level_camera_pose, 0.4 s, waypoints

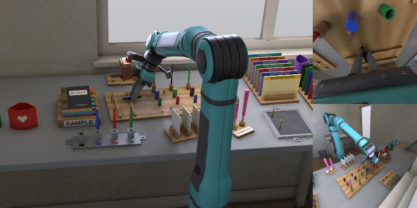R -53 1010 1708, -41 91 -9, 22 0 -98, 18. Camera 1047, 2 52 85, 100 -3 0
R487752677459591491522500402018

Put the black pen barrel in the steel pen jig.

R487752677459591491522500402000
